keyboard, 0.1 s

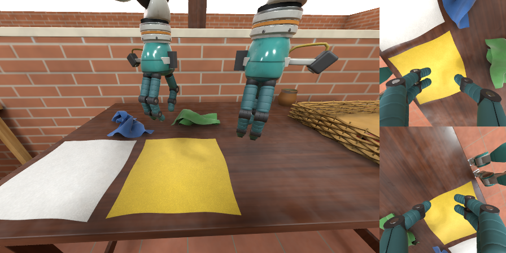R 123 122 233, 0 100 1, -43 1 -90, 44, tips 0 -31 145, 12 30 147, -12 30 147. L -66 122 311, 1 100 1, 42 -1 91, 44, tips 0 31 146, 12 -30 147, -12 -30 147. Base. Head 0 29. Camera 259, 0 48 88, 100 0 0

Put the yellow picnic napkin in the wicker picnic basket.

R> a9 f4 s6 e4 x1 thumb 0 1 0 L> d2 f4 w4 e4 x1 index 0 1 0
